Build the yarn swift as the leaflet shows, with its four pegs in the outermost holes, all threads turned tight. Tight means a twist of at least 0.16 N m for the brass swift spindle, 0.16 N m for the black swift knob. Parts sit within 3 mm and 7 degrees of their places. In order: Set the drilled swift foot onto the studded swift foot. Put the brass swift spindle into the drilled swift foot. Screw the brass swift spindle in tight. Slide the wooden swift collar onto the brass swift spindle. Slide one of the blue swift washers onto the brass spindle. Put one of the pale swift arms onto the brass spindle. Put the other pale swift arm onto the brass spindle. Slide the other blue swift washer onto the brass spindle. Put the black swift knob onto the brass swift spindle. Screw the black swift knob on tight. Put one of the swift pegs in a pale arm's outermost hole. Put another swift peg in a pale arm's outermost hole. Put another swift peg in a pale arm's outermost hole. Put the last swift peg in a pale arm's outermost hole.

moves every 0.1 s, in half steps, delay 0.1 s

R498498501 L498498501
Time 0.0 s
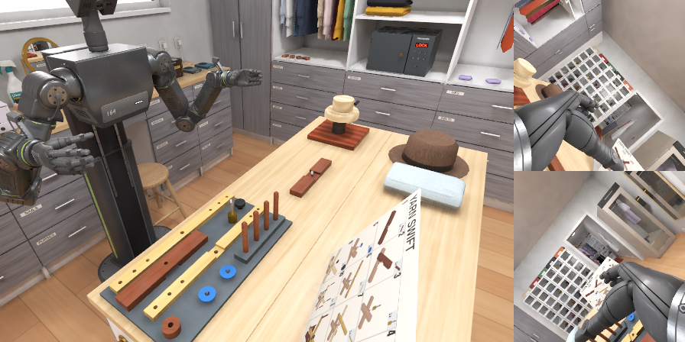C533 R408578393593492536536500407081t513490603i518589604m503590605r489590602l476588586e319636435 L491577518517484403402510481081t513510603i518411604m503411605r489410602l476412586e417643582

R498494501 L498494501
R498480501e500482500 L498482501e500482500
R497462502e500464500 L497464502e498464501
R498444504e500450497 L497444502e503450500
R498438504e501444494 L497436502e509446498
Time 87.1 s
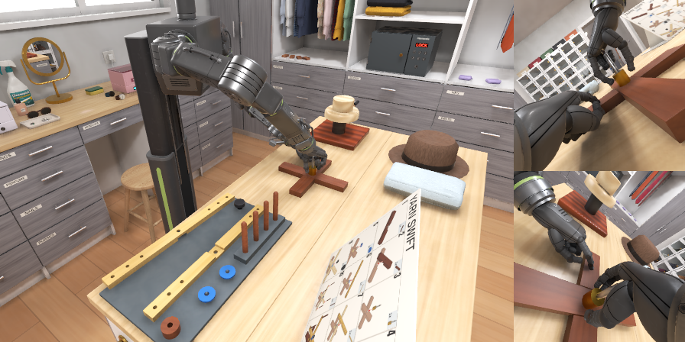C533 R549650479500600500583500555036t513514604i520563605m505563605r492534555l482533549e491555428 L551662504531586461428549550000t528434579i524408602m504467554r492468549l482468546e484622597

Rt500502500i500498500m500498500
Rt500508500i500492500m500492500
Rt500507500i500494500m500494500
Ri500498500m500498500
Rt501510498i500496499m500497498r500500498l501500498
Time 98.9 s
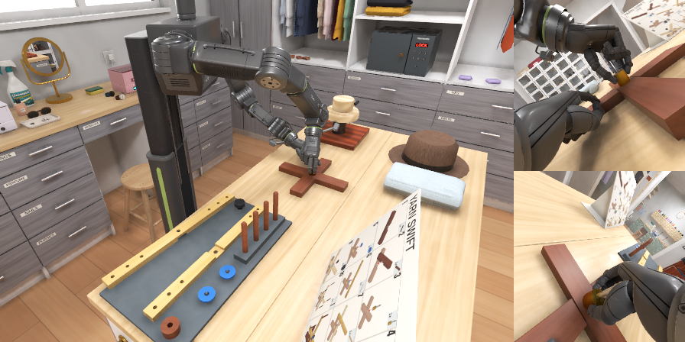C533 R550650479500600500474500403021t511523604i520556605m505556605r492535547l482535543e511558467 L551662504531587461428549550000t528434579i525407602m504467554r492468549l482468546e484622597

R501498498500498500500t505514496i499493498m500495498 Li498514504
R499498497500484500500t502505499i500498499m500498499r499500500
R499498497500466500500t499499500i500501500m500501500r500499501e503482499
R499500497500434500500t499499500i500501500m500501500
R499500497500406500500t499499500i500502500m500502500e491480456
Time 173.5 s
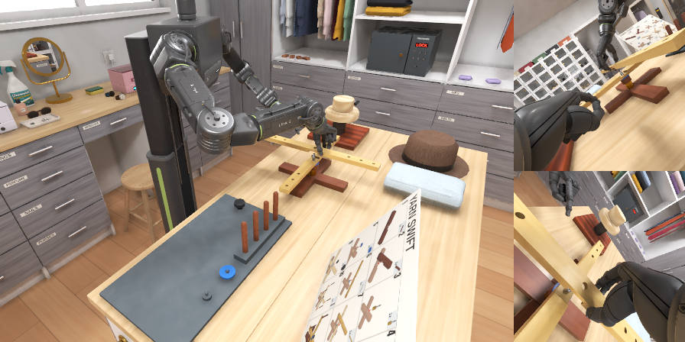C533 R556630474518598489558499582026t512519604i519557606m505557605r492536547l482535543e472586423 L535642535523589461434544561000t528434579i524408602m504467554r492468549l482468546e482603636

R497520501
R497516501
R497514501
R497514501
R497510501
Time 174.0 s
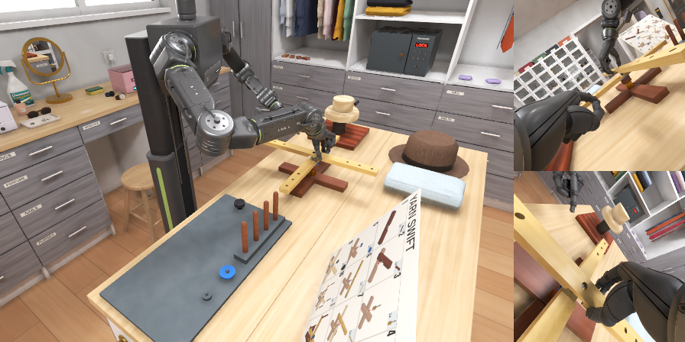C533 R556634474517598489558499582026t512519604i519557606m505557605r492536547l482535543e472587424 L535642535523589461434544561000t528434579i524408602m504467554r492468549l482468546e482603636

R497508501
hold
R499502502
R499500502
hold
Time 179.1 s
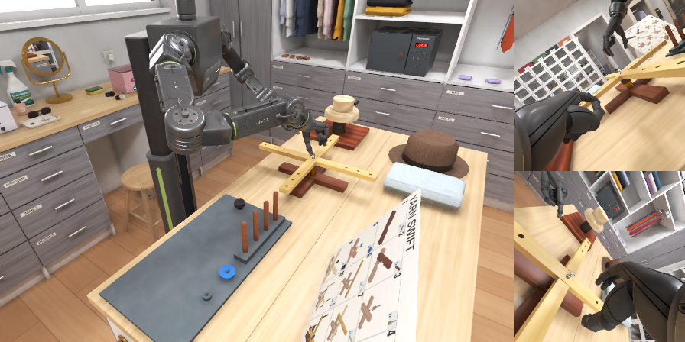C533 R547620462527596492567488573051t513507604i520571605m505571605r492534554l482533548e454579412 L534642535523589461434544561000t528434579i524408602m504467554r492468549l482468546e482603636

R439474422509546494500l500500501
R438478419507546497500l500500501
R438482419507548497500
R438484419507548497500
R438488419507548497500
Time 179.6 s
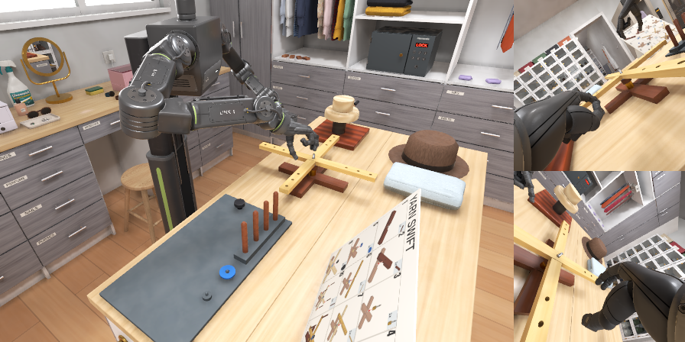C533 R533614443531594488588477542050t513508604i520571605m505571605r492534555l482533550e434564406 L535642535523589461434544561000t528434579i524408602m504467554r492468549l482468546e482603636

R438490419506546499500
R437494421506548499500
R437496418507548497500e456428512
R437500418507548497500
R437502418505548496500
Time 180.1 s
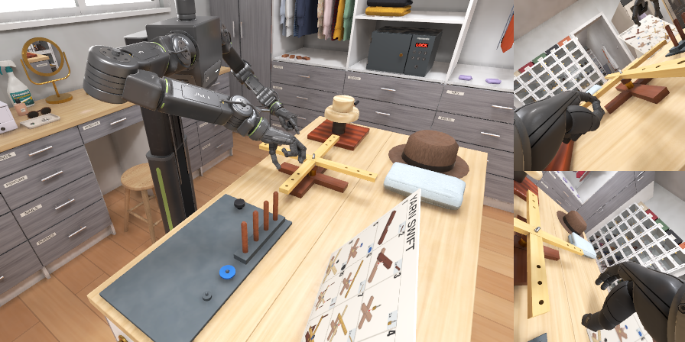C533 R520612425527594481596474508050t513508604i520571605m505571605r492534555l482533550e423543406 L535642535523589461434544561000t528434579i524408602m504467554r492468549l482468546e482603636

R437508418505550496500
R437510418505550496500
R438514416503548495500
R438518419503548495500
R440522420503548495500
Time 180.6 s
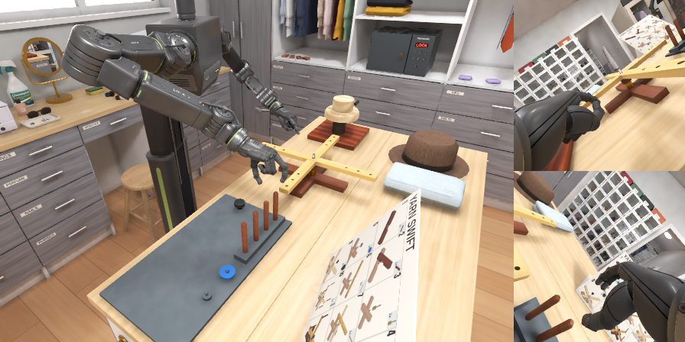C533 R506614406523594476592471473050t513508604i520571605m505571605r492534555l482533550e415536409 L535642535523589461434544561000t528434579i524408602m504467554r492468549l482468546e482603636

R440526420503548495500
R440530420503548495500
R441536423503548495500
R443542427505548496500
R449546433511546498500
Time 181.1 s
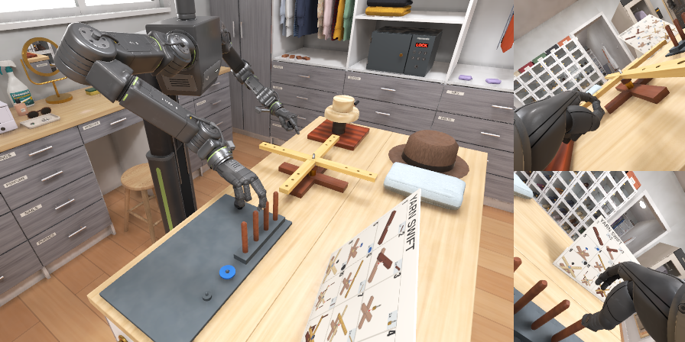C533 R493620388518594472575469441050t513508604i520571605m505571605r492534555l482533550e412536410 L535642535523589461434544561000t528434579i524408602m504467554r492468549l482468546e482603636

R455548437518542502500
R462552444526538508500
R465554451530532513500
R471564457534528513500
R475574462534522513500
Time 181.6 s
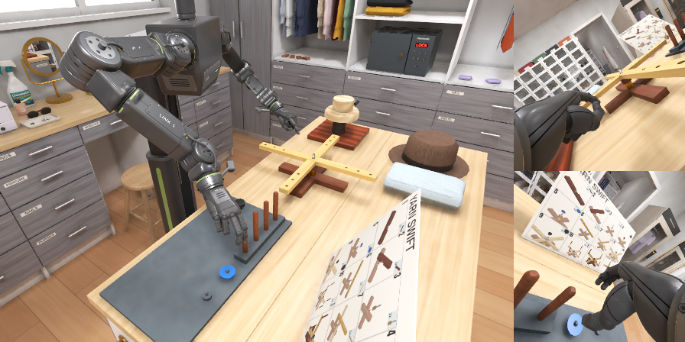C533 R484631374508598482554481418050t513508604i520571605m505571605r492534555l482533550e415540409 L535642535523589461434544561000t528434579i524408602m504467554r492468549l482468546e482603636

R482574474527516510500
R488564485516510505500
R493540496508504503500
R496518499
hold
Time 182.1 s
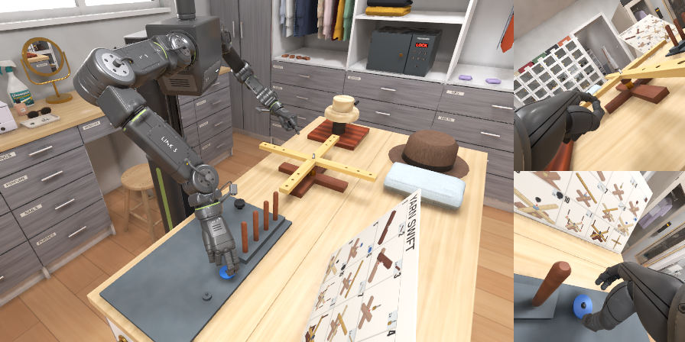C533 R480645369500600499544499410050t513508604i520571605m505571605r492534555l482533550e420547406 L535642535523589461434544561000t528434579i524408602m504467554r492468549l482468546e482603636

hold
hold
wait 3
R499496504
hold
hold
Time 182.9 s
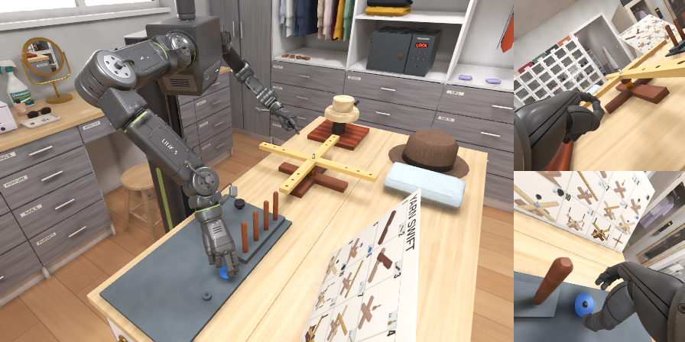C533 R480647369500600500544500410050t513508604i520571605m505571605r492534555l482533550e421548406 L535642535523589461434544561000t528434579i524408602m504467554r492468549l482468546e482603636

hold
R498512503
R498524503
R498534503
R498534503
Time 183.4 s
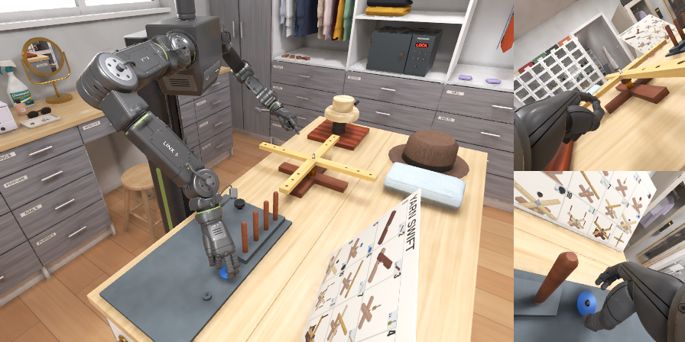C533 R480649370500600500544500410050t513508604i520571605m505571605r492534555l482533550e421549406 L534642535523589461434544561000t528434579i524408602m504467554r492468549l482468546e482603636

R496530502
R498524503
hold
hold
R499500502
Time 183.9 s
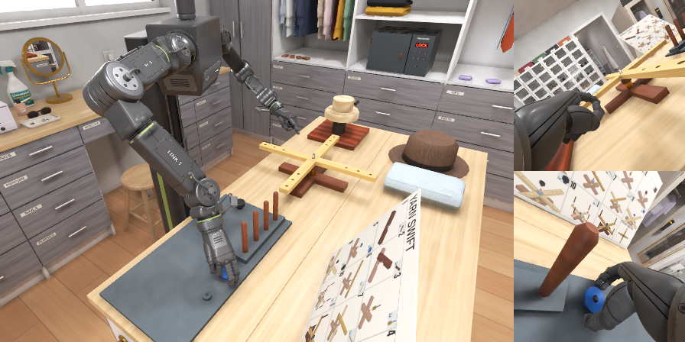C533 R480655370500600500544500410050t513508604i520571605m505571605r492534555l482533550e423553406 L535642535523589461434544561000t528434579i524408602m504467554r492468549l482468546e482603636

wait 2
Rt500503500i500497500m500497500
Rt500505500i500495500m500495500
Rt500505500m500495500
Rt500505500i500495500m500495500
Rt500504500i500495500m500495500
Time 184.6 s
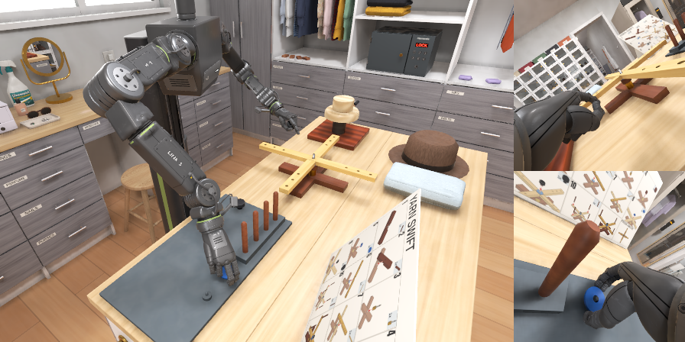C533 R480655369500600500544500410041t513512604i520567605m505566605r492534555l482533550e424553406 L535642535523589461434544561000t528434579i524408602m504467554r492468549l482468546e482603636

Rt500501500i500499500m500499500
Rt500506499i499497499m500497499r500500499l500500499
Rt500511498i499495499m500495498r500500497l501500498
R499496502t500512498i499494499m500494498
R499486502i500494499m500494499l501500498
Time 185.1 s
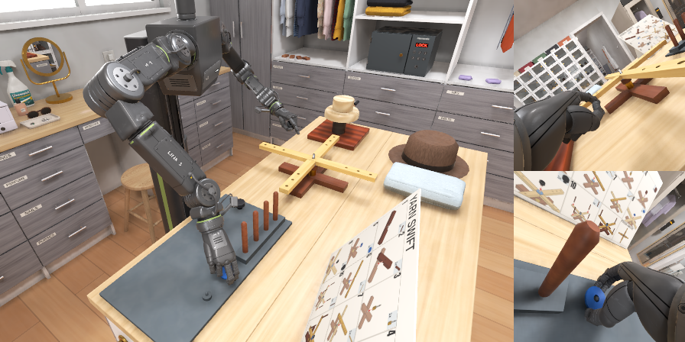C533 R480655369500600500544500410034t513516604i520563605m505563605r492534554l482533549e424553406 L535642535523589461434544561000t528434579i524408602m504467554r492468549l482468546e482603636

R498474503498500499500t501511498r500500498l500500498
R499458504497500498500m500494499r500500498
R498442506492500497500r500500498l500500498
R501424510483496493500
R502412516473492490500r499500498l500501498
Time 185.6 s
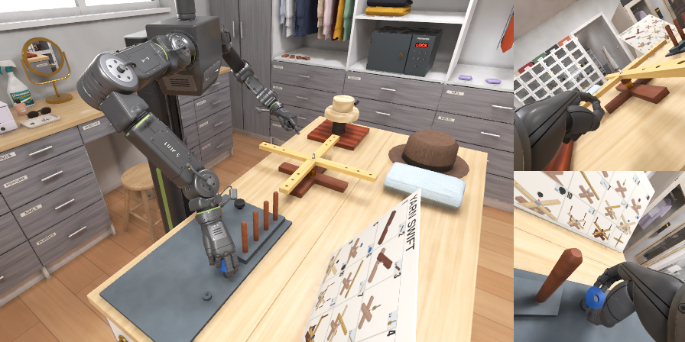C533 R480647370501600497544497410033t513517604i520562605m505563605r492534551l482533546e421549406 L535642535523589461434544561000t528434579i524408602m504467554r492468549l482468546e482603636

R506410523466488487500
R512410529462486485500
R519408541466480487500r500501498l500501498
R528402552471476490500
R539404569482472495500
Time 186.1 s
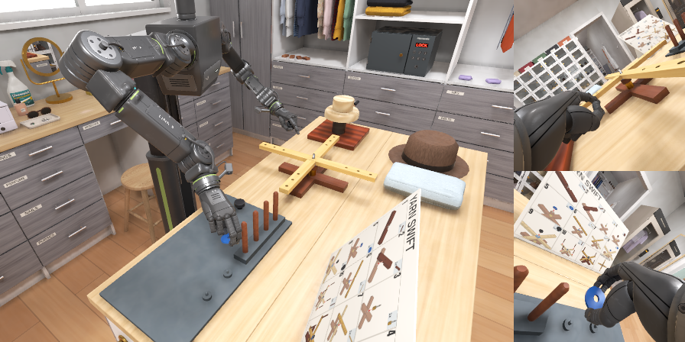C533 R483628375511596474552472419033t513517604i520562605m505563605r491534548l482534544e414539409 L535642535523589461434544561000t528434579i524408602m504467554r492468549l482468546e482603636

R548410584491470499500
R556426597499468502500
R563440604502466501500r500501499
R567456609502466501500
R570468613503466499500
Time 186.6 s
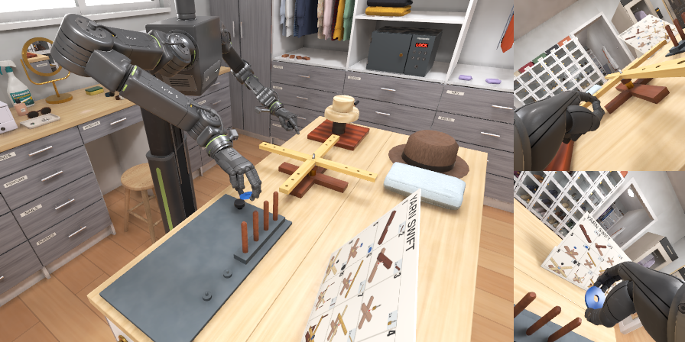C533 R495611393518594472568468435033t513517604i520562605m505563605r492535547l482535543e411532412 L535642535523589461434544561000t528434579i524408602m504467554r492468549l482468546e482603636

R570480615503466499500
R570488615503466499500
R570496615503466499500
R570502615503466499500
R570508615504466498500
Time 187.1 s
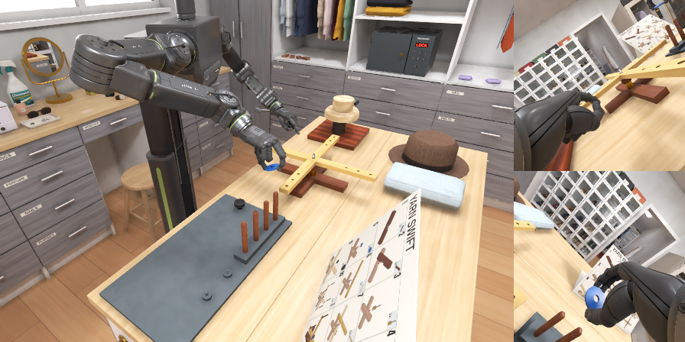C533 R511608418524595479583469453033t513517604i520562605m505563605r492536547l482535543e418540408 L535642535523589461434544561000t528434579i524408602m504467554r492468549l482468546e482603636

R570512615504466498500
R570516615502466497500
R571518614502468497500
R570522613502468497500
R568524612501468498500e588592522
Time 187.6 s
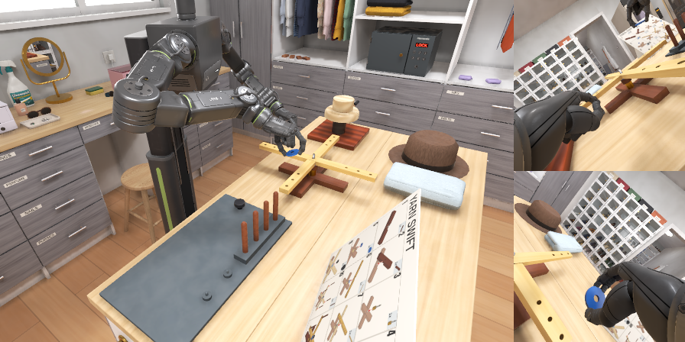C533 R527612442529595487591469474033t513517604i520562605m505563605r492536547l482535543e433562405 L535642535523589461434544561000t528434579i524408602m504467554r492468549l482468546e482603636

R567526609503468507500
R564528602506470516500
R561528593507474529500
R556528582507480536500
R553530580506484538500
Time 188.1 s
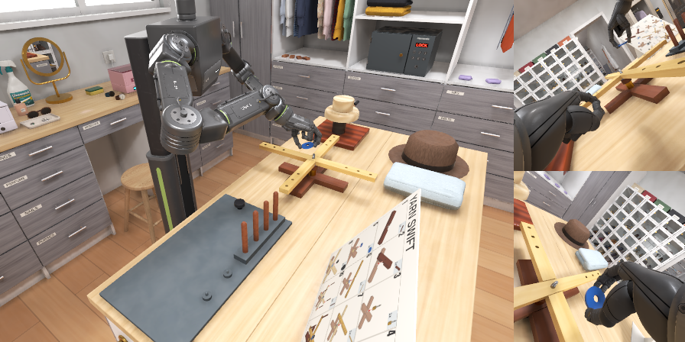C533 R541618465520598496598480494033t513517604i520562605m505563605r492536547l482535543e454579412 L535642535523589461434544561000t528434579i524408602m504467554r492468549l482468546e482603636

R550532576506488535500
R539532564503492524500
R525530545503496514500
R511520524
hold
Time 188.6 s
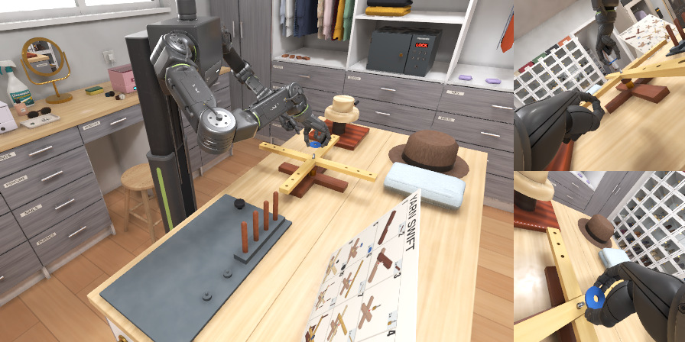C533 R549625478500600500600500500033t513517604i520562605m505563605r492536547l482535543e473586423 L535642535523589461434544561000t528434579i524408602m504467554r492468549l482468546e482603636

R499502502
hold
hold
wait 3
R497500498
hold
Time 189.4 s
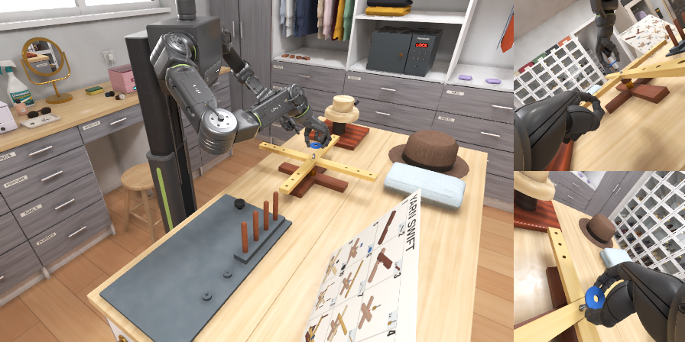C533 R550626479500600500600500500033t513517604i520562605m505563605r492536547l482535543e474587424 L535642535523589461434544561000t528434579i524408602m504467554r492468549l482468546e482603636

hold
hold
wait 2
Rt502510499i499495500r500501500
hold
hold
